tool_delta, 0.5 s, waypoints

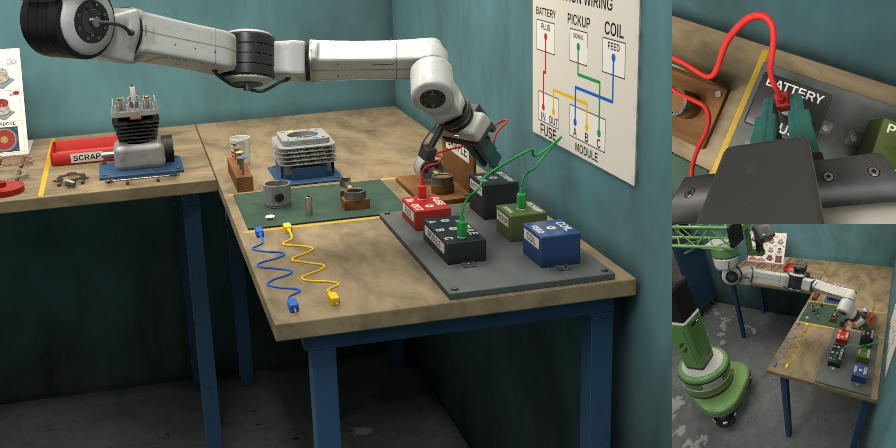R 265 507 2014, 51 73 45, 66 0 -75, 14. Base. Camera 631, -2 30 96, 100 5 0

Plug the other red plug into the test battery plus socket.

R487500512500500500486 B500500500
